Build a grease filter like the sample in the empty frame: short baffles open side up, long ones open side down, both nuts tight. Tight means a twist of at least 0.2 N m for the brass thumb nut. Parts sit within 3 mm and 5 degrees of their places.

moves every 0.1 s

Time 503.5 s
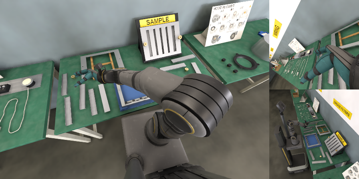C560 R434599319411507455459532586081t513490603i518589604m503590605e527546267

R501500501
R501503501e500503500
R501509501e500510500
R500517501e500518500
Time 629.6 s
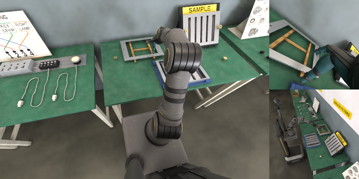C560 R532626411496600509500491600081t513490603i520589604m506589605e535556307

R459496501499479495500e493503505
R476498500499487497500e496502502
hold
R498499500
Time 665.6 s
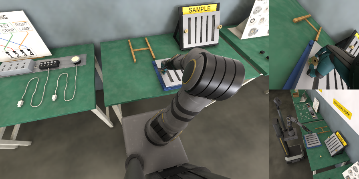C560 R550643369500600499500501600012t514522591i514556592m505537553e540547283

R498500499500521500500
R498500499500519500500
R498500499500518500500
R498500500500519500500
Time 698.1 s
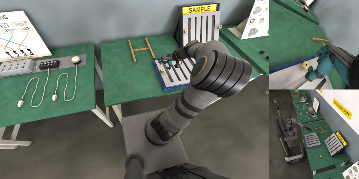C560 R550631369500600500429500570024t513514590i514565591m506537562e548549287

hold
hold
hold
hold
R501500501
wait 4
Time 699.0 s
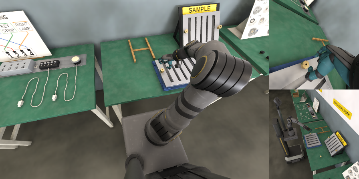C560 R550631369500600500429500570024t513514590i514565591m506537562e548549287

B500495500
B499485500
B498474500
B497464500
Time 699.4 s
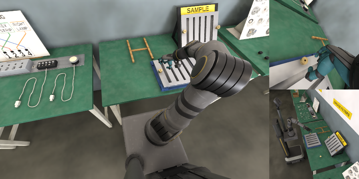C560 R550631369501600500429500570024t513514590i514565591m506537562e549549287

B496455500
B496447500
B495441500
B495437500
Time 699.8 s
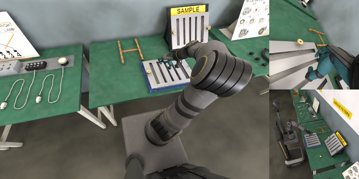C560 R550631369500600500429500570024t513514590i514565591m506537562e548549287

B495434500
B495432500
B494432500
B494434500
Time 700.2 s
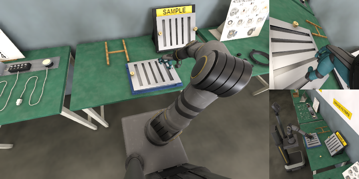C560 R550631369500600500429500570024t513514590i514565591m506537562e548549287

B495439500
B496445500
B496451500
B497460500
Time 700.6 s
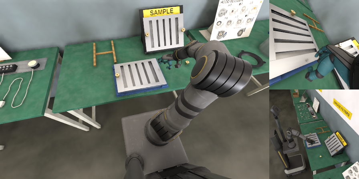C560 R550631369500600500429500570024t513514590i514565591m506537562e548549287

R499500500 B498470500
B499480501
B499490501
hold
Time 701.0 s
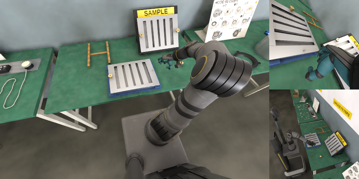C560 R550631369500600500429500570024t513514590i514565591m506537562e548549287

hold
hold
hold
R509500505500502500500t500499500i500501500
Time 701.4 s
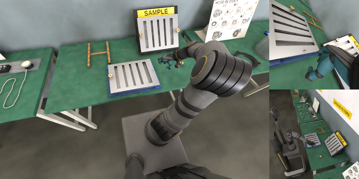C560 R550631369500600500429500570024t513514590i514565591m506537562e548549287

R518501511500504500500
R530502518500506500500
R538502523500508500500
R545503526500509500500
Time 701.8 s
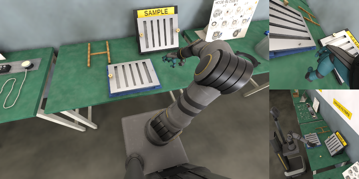C560 R557632373500600500433500574026t513513590i514565591m506537562e554552291

R548503528500510500500
R549503529500510500500
R550503530501510500500
R548504529501510499500
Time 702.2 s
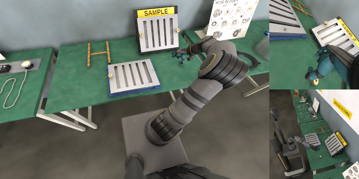C560 R577633385499600499443500582026t513513590i514565591m506537562e563560299

R546507527501510499500
R538512523500509499500
R530517518501507500500
R519520512501505500500
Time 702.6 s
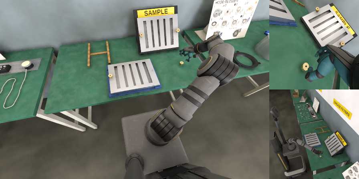C560 R592637394500600499453500588026t513513590i514565591m506537562e569570307

R510518506
R503512503
R501505501
hold
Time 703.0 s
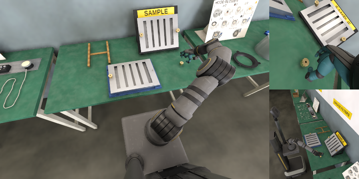C560 R595642395500600500455500589026t513513590i514565591m506537562e571573308

hold
R496506498
R494512496
R493517495
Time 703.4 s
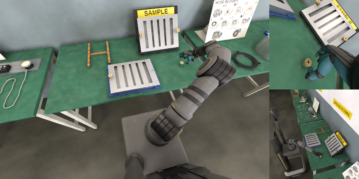C560 R593645394500600500455500589026t513513590i514565591m506537562e571573308

R495518497
R497517499
R499513500
R500507500
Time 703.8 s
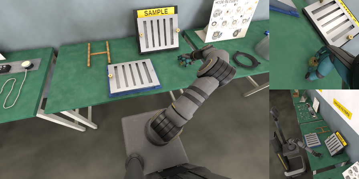C560 R592650394500600500455500589026t513513590i514565591m506537562e572574308

hold
R500500500
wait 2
Rt500504500i500495500
hold
Ri500495500
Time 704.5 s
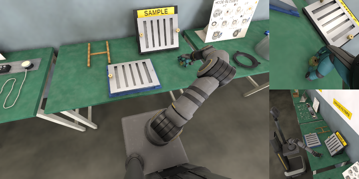C560 R592651394500600500455500589023t513514590i514563591m506537562e572574308

Rt501502500i501495500
Ri501495500
Rt501502500i501495500
Rt500504500i500501500
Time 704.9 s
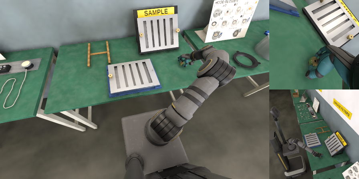C560 R592651394500600500455500589017t514518590i515557591m506537562e572574308

Rt500504500i499502500
Rt500501500i500499500
Rt500501499i501495499
Rt500504499i501493498m500500497
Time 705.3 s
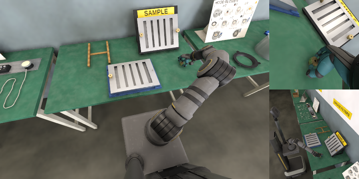C560 R592651394500600500455500589015t514520590i514557592m506537562e572574308

Rt500504499
R500494500t500505499i500495499
R500484500m500500497
R499473500500495499500t500505498i501494498
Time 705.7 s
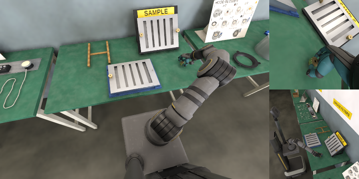C560 R592650394500600500455500589013t514521591i514556592m506537559e572573308

R496465499499488499500m500500497
R489465496499482500500t500505498i501493497m500500497
R479470493500480500500t500506498i501492497
R471480489500480500500m500500498
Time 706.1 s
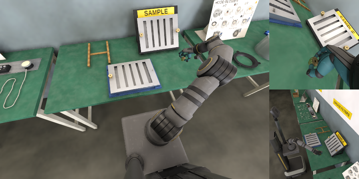C560 R589637392501600500439500579013t514521591i514556592m506537555e570571307

R465488488500479500500m500501498
R462494486499479500500
R461497486500479500500
R461499486499480501500
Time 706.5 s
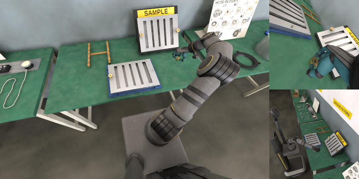C560 R576634387501600500420501561013t514521591i514556592m506538553e567566305

R461500486499479501500
R461500486499479500500
R461500486500479500500
R461499486500479500500
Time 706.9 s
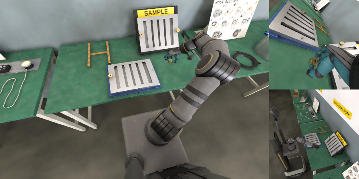C560 R561634382501600500407501538013t514521591i514556592m506538553e564564304

R461499486500480500500
R461499486500480500500
R461500486500480500500
R462501487499479501500
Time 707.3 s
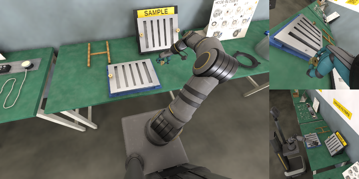C560 R547634377501600501401501512013t514521591i514556592m506538553e560561304

R464503487499480501500
R469505489499484500500
R477508492500489500500
R486508496500494500500
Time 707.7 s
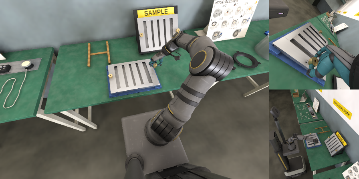C560 R535636373501600501400501491013t514521591i514556592m506538553e558561305

hold
hold
R500500500
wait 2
R500500500
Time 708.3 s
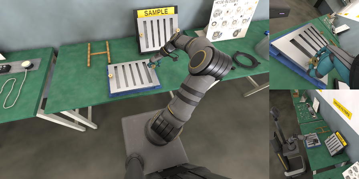C560 R534637372501600500401501489013t514521591i514556592m506538553e558561306

R499502499
R499504499
R500506499
R500506500
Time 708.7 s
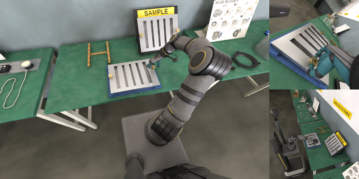C560 R533639372501600500401501489013t514521591i514556592m506538553e558561306

R500506500
R500505500
R500506500
R500506500
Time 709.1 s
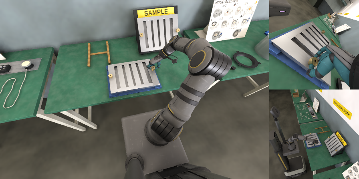C560 R533641372501600500401501489013t514521591i514556592m506538553e558562306

R500506500
R500504500
R500503500
R500499500
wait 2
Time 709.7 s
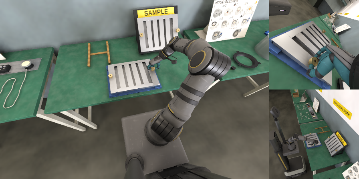C560 R533642372501600500401501489013t514521591i514556592m506538553e559562307

hold
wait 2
R500500500500508500500
R500500500500517500500
R500499501500529500500
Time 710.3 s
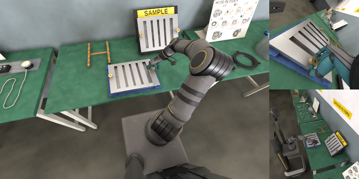C560 R533642372500600500400500502013t514521591i514556592m506538553e558561305

R500499501500540500500
R500499501500550500500
R500499501500557500500
R501500500500560500500
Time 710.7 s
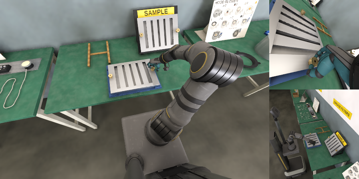C560 R533642372500600500421500562013t514521591i514555592m506538553e552553295

R501500500500560500500
R501499500501550500500t502507497i502492496
R501500500500538500500
R501500500500530500500
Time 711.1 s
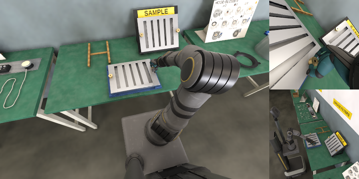C560 R534642372500600500471500596013t515521591i515556592m506538553e541548287

R501500499500527500500
R500500500500526500500
R500500500500523500500
R500500500500521500500
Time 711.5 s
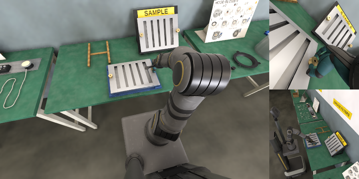C560 R534643372500600500503500600013t515522591i515556592m506538553e535547285

R500500500500519500500
R500499500499519499500e486500500
R500499500499520499500
R500500500499526499500
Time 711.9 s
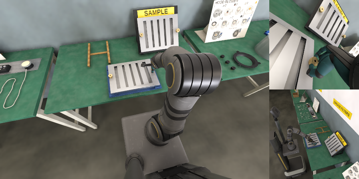C560 R534643372498600499528501596013t514522591i515556592m506538553e531547284

R501500500500540498500
R501499500500552498500e473507516
R501499500500560498500
R501499500500562498500
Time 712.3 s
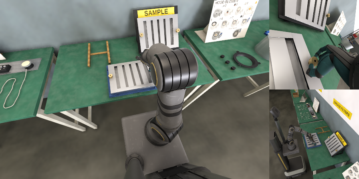C560 R534643372498600500574501567013t515522591i515556592m506538553e523549289

R501499500500563498500
R501499500499562498500
R501499500499562499500
R501499500499562499500
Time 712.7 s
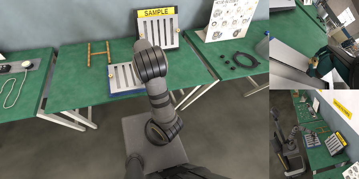C560 R534643372499600501599501484013t515521591i515556592m506538553e512557302

R501499500499562499500
R500499500499562500500
R500499500500562500500
R500499500499554500500
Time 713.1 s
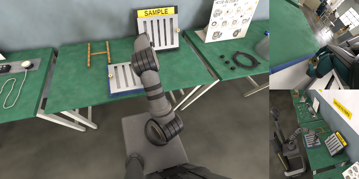C560 R534643372500600501558501419013t515521591i515556592m506538553e510569316

R501499500499533500500
R501499500499514500500
hold
hold
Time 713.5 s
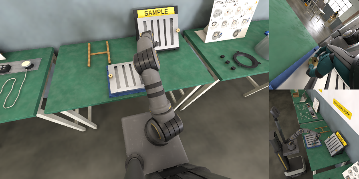C560 R534643372500600500541500409013t515521591i515556592m506538553e513573320

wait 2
R500500499500498500500t501503499i500495498
R500500499500494500500t500501500i500499500
R500500499500483500500t500499500i500501500
R500500500499470500500t499498500i500502500
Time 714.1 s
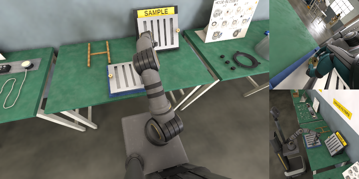C560 R534643372500600500549500413014t515521591i515556592m506538553e512572319

R500499499499456500500t499497500i500502500
R500499499500446500500t499497500i500503500
R501499500500440500500t499497500i500504500
R501499500500437500500i499504499m500499504
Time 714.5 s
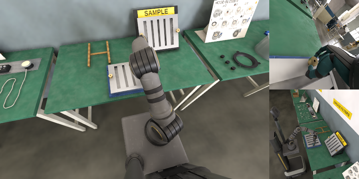C560 R534643372500600500590500457019t514517591i515560592m506538553e509563309

R501500500500437500500t499500499i499502499m500500505
R500500500500437500500m500500505
R500500500500437500500m500500505
R500500500500437500500m500499504
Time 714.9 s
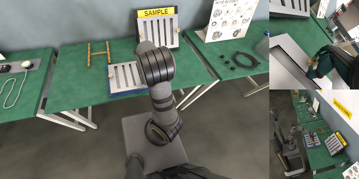C560 R534643372500600499593500536020t514517590i514562591m506537559e516552295

R500500500500438500500m500499503
R501500500500441500500m500500502
R501499500501453501500
R501499500501467501500
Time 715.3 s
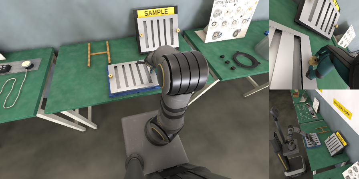C560 R534643372501600499545500589020t513517590i514562591m506537562e527547286

R501500501500477501500
R501500501500480500500
R501500501500481500500
R501499500500481500500
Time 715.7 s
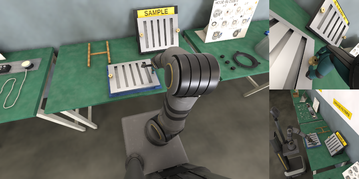C560 R534643372500600500518500598020t513517590i514562591m506537562e531547284

R501500501500481500500
R501500501500480500500
R500500501500480500500e515501502
R500499501500480500500
